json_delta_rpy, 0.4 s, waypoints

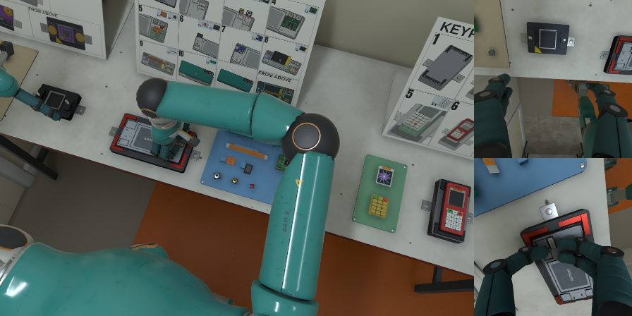R 433 77 873, 1 -1 -100, -96 29 -1, 12, tips 0 -15 129, 12 14 131, -12 14 131. L 380 393 990, 1 -1 -100, 0 -100 1, 126, tips 0 75 145, 12 -74 147, -12 -74 147. Base. Camera 134 -175 1794, 31 10 -94, 29 -96 -1

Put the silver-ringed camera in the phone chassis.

{"right": {"position": {"x": 0.0, "y": 0.0, "z": 9.2}, "index": {"index_x": 0.0, "index_y": 0.1, "index_z": -0.1}, "middle": {"middle_x": 0.0, "middle_y": 0.1, "middle_z": 0.2}}, "left": {"position": {"x": -0.1, "y": -0.1, "z": 0.3}}, "base": {"forward": 0.0, "left": -0.1, "turn_left": 0.0}}
